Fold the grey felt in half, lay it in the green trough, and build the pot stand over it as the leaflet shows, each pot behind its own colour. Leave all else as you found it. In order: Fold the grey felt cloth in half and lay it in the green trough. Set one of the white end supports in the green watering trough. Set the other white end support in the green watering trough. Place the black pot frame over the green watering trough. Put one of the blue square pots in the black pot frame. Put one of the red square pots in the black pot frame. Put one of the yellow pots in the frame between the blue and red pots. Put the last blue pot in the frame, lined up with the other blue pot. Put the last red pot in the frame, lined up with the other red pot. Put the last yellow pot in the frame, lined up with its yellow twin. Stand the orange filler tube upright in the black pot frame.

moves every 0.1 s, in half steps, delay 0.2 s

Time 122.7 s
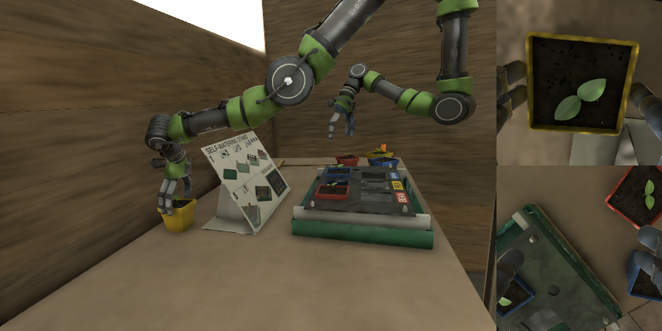C513 R591539531490599513582500558097t500442646i512557647m488557646e662518474 L440569447484598506534500594082t500550646i512451647m488451647e525491408

Lt500489500i500507500m500507500
Lm500508500
L503494499t500488500i500510500m500510500
L503492499m500511500
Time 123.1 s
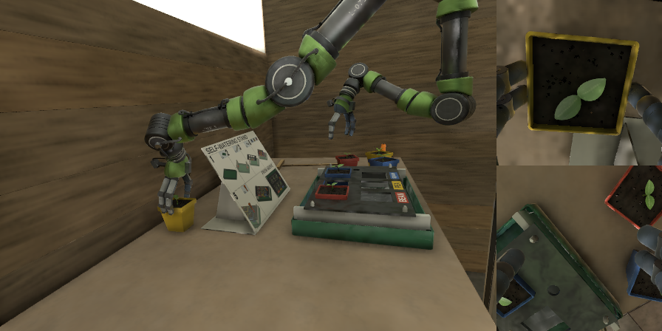C513 R591539531490599513582500558097t500442646i512557647m488557646e662518474 L440568447484598506534500594080t500548646i512451647m488451647e525491408

L503488499
L504476500
L504462505
L508442514501500503500
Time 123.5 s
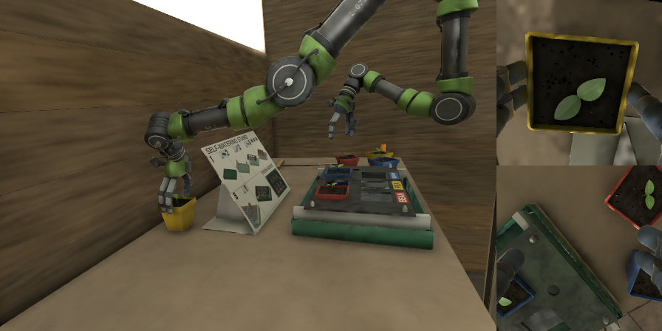C513 R591539531490599513582500558097t500442646i512557647m488557646e662518474 L440567447484598506534500594080t500548646i512451647m488451647e525491408

L515426526501502503500
L523408542
L528394554503504504500
L536382563503504504500
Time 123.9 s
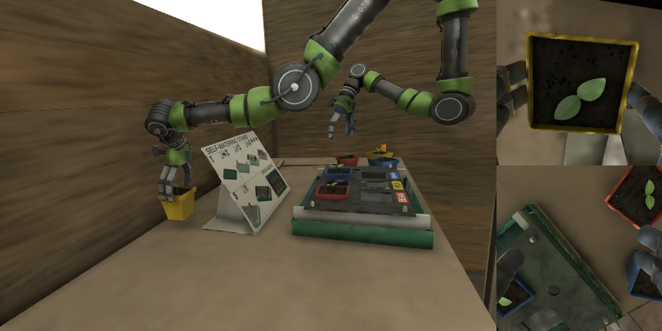C513 R591539531490599513582500558097t500442646i512557647m488557646e662518474 L441558450483598507534500594080t500548646i512451647m488451647e528494408

L544374570504506502500
L551370573504504502500
L557372574504504502500
L566374575505504503500
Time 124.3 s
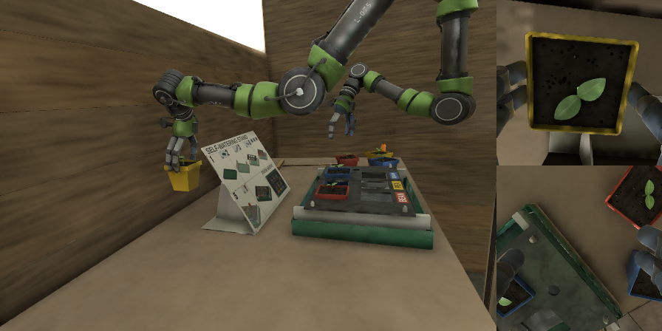C513 R591539531490599513582500558097t500442646i512557647m488557646e662518474 L447538461481598508537499593080t500548646i512451647m488451647e532497411

L572376573505506503500
L583384570504506502500
L595392568504508502500
L611410563504508502500
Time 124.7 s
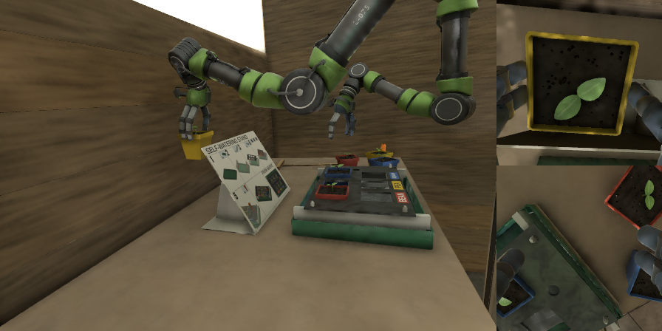C513 R591539531490599513582500558097t500442646i512557647m488557646e662518474 L458517474479597511539497592080t500548646i512451647m488451647e535497417

L628428558504510502500
L641454551503510499500
L648478546501512498500
L645508543497514496500
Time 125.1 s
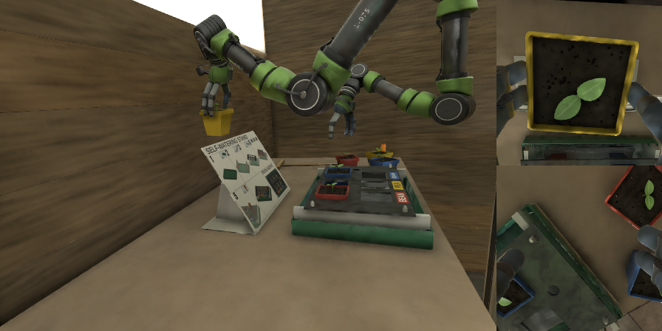C513 R591539531490599513582500558097t500442646i512557647m488557646e662518474 L477502485478597514544497590080t500548646i512451647m488451647e540498423

L634532539496518495500
L612548533494520494500
L587556524492520493500
L563552518491518495500
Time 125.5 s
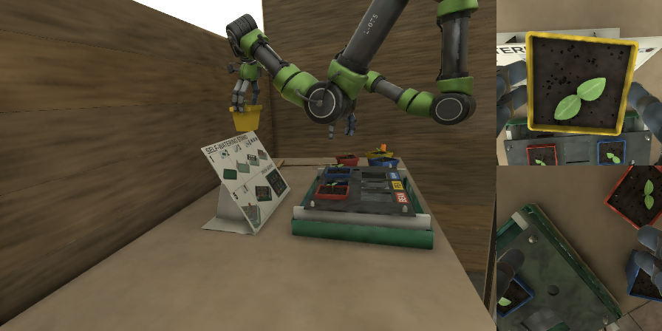C513 R591539531490599513582500558097t500442646i512557647m488557646e662518474 L503505493482597514553497585080t500548646i512451647m488451647e554505425

L548542512493516496500
L532528508495512497500
L520518504
hold
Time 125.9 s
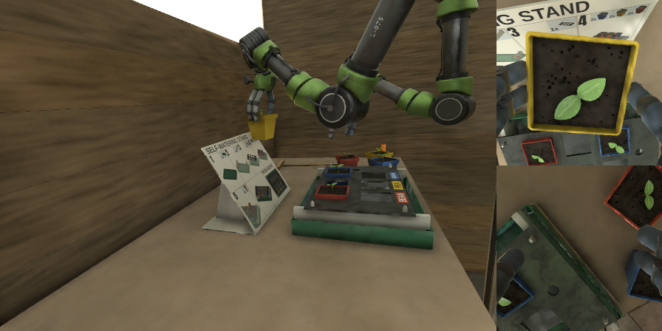C513 R591539531490599513582500558097t500442646i512557647m488557646e662518474 L512512496485598512560500580080t500548646i512451647m488451647e558507425

hold
hold
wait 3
L500498496
hold
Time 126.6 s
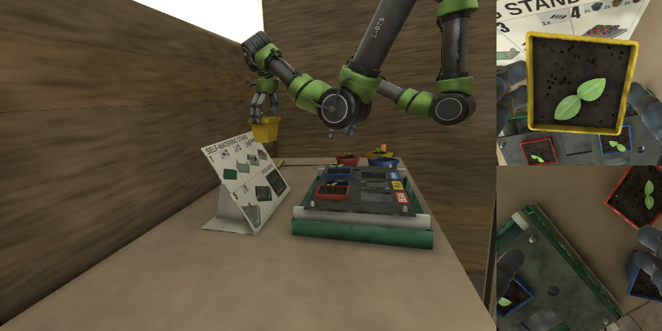C513 R591539531490599513582500558097t500442646i512557647m488557646e662518474 L513514497486598511561500579080t500548646i512451647m488451647e559508425

hold
hold
hold
B498498502
B490494507
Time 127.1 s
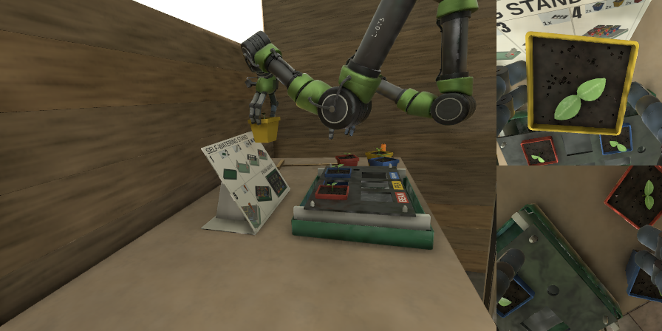C513 R591539531490599513582500558097t500442646i512557647m488557646e662518474 L513514497486598511561500579080t500548646i512451647m488451647e559508425

B479487514
B468479522
B459472528
B452468533
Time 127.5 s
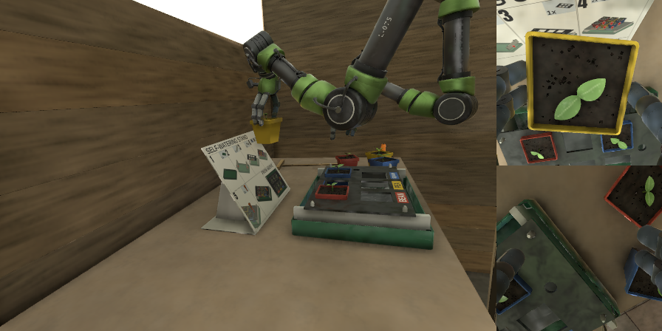C513 R593539530491599513580500560097t500442646i512557647m488557646e666518474 L516515493486598511559500581080t500548646i512451647m488451647e564508422

B447465536
B445463538
B446463538
B449465537
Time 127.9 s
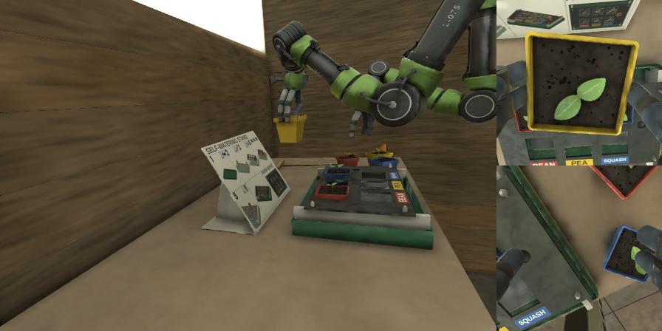C513 R609538523489599512574500567097t500442646i512557647m488557646e684518475 L536514479485598509551500586080t500548646i512451647m488451647e587508414

B453468534
B460473529
B469479522
B479486514
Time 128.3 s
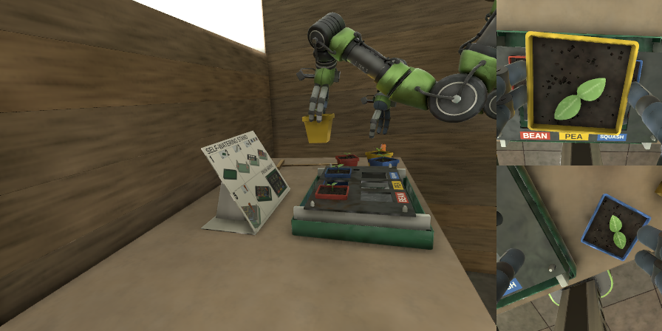C513 R624539519488599510567500575097t500442646i512557647m488557646e704518479 L556514467484598508542500591080t500548646i512451647m488451647e614508408

B489493507
hold
hold
hold
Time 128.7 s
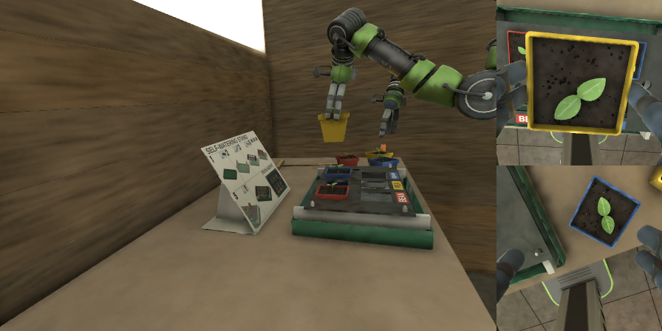C513 R630539518487599510564501577097t500442646i512557647m488557646e713518481 L565514464483598507539500592080t500548646i512451647m488451647e627508406

hold
hold
hold
hold
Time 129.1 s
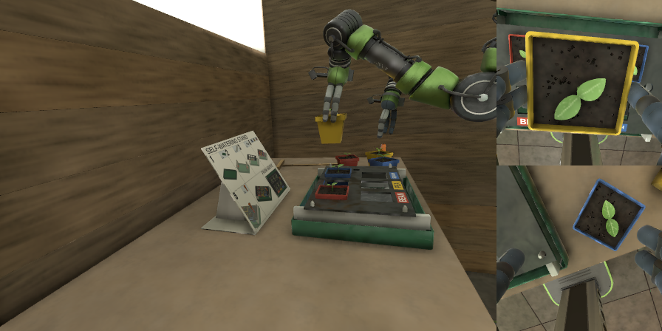C513 R629539517487599510564500577097t500442646i512557647m488557646e713518481 L563515463484598507539500592080t500548646i512451647m488451647e627508406

hold
hold
hold
hold
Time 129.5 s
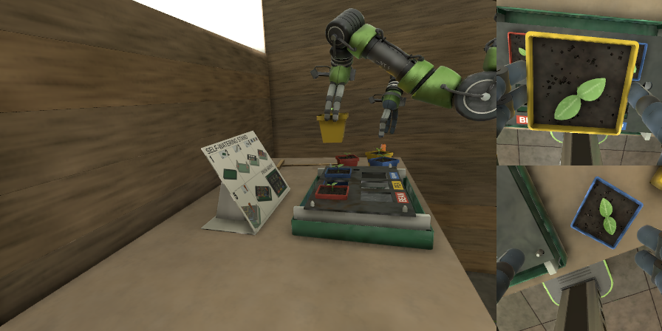C513 R630539517487599510564500577097t500442646i512557647m488557646e713518481 L564514464484598507539500592080t500548646i512451647m488451647e627508406

hold
L504500497
L503506499
L503518499
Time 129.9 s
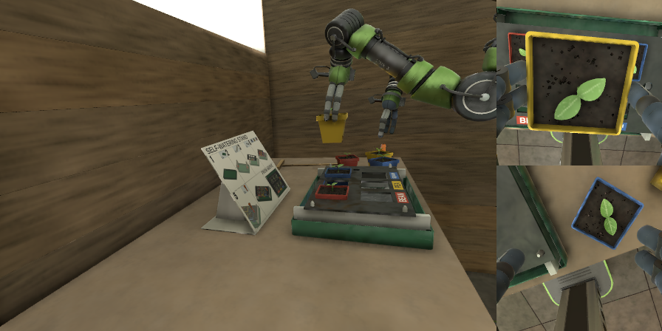C513 R629539517487599510564500577097t500442646i512557647m488557646e713518481 L564514463484598507539500592080t500548646i512451647m488451647e627508406

L503532499
L504548497
L506562497
L506574497
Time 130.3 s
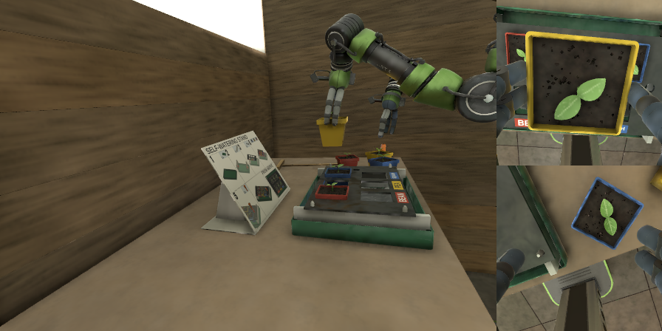C513 R629539517487599510564500577097t500442646i512557647m488557646e713518481 L564519464484598507539500592080t500548646i512451647m488451647e629509405

L508582498
L506582497
L505576498
L505562498500498500500
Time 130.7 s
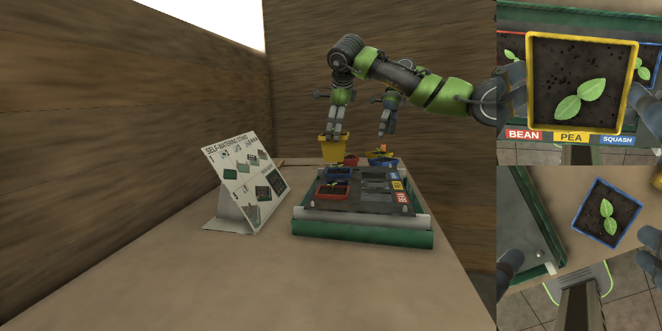C513 R629539517487599510564500577097t500442646i512557647m488557646e713518481 L564531463484598507539500592080t500548646i512451647m488451647e633511402

L505548498
L504532497
L504520497
hold
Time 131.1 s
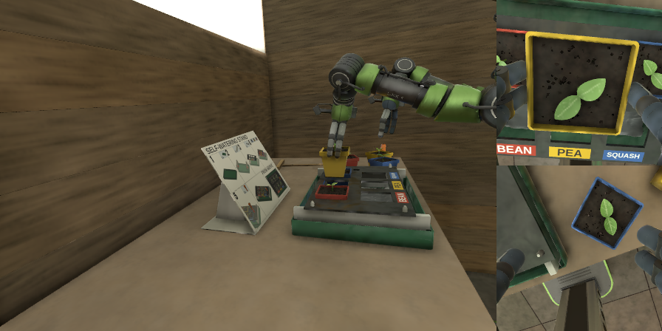C513 R629539517487599510564500577097t500442646i512557647m488557646e713518481 L565543463484598507538500593080t500548646i512451647m488451647e638513400

hold
hold
L502508501
L502520501
L502542501500502500500
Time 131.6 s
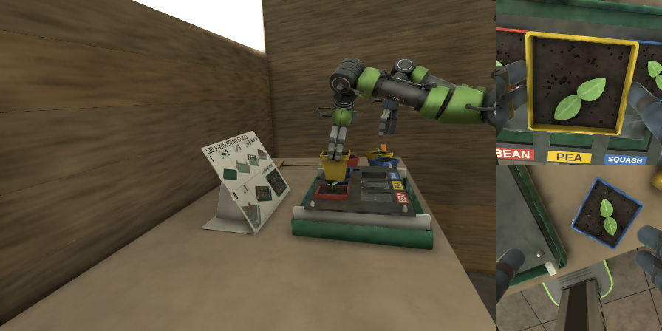C513 R629539517487599510564500577097t500442646i512557647m488557646e713518481 L565544463484598507538500593080t500548646i512451647m488451647e638513399

L500558500
L502572501
L503574499
L503566499
